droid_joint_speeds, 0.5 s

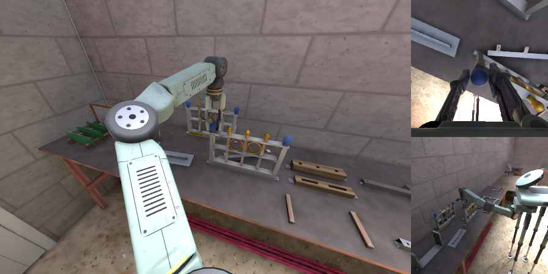R joints -40 118 88 70 63 101 -47, 801 11 240, 0 0 -100, 25 -97 0, 40. Torso joints 571. Base. Head 4 35. Camera 245 6 559, 82 6 -57, 7 -100 0

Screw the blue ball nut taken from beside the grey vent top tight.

[0.00, -0.02, -0.02, -0.01, 0.03, 0.02, -2.04, 0.66, 0.000, 0.000, 0.000, 0.000, 0.00, 0.00]
